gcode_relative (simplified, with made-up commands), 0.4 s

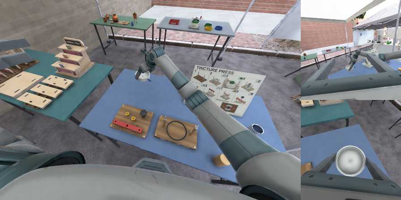R 755 175 157, 33 43 -84, 79 -61 0, 116. L 369 438 516, 76 -65 -7, -65 -76 5, 128. Base. Camera 128 13 663, 60 9 -79, 16 -99 0

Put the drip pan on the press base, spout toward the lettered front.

T1 G91 G1 X0.3 Y0.2 Z-0.3 A0.0 B0.0 C0.0 S110.0
T2 G91 G1 X0.5 Y0.3 Z-0.2
M100 (base) -71.1 91.8 -13.3
